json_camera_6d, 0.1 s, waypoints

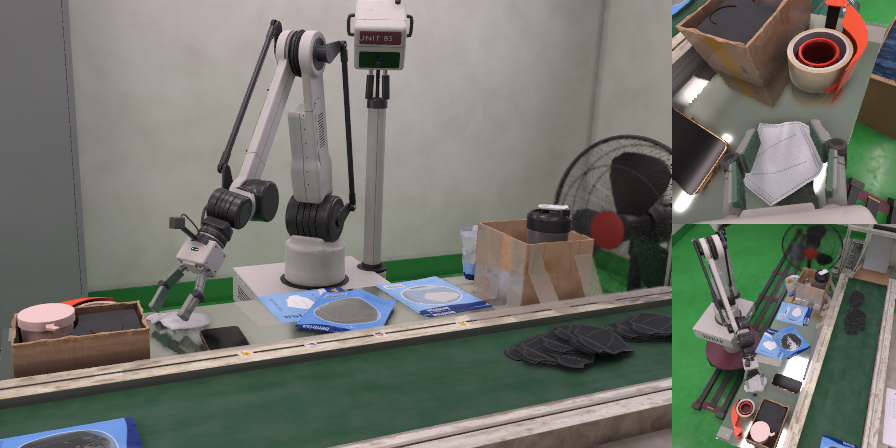R -327 169 1398, -41 81 -42, -83 -15 53, 66. Camera 536, 2 -97 -24
{"arm": {"position": [-0.327, 0.169, 1.398], "rotation": [-0.367, -0.568, -0.737, -0.835, -0.148, 0.530], "gripper": 0.066}}

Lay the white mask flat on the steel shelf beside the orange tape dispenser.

{"arm": {"position": [-0.316, 0.115, 1.399], "rotation": [-0.360, -0.570, -0.739, -0.839, -0.149, 0.524], "gripper": 0.069}}
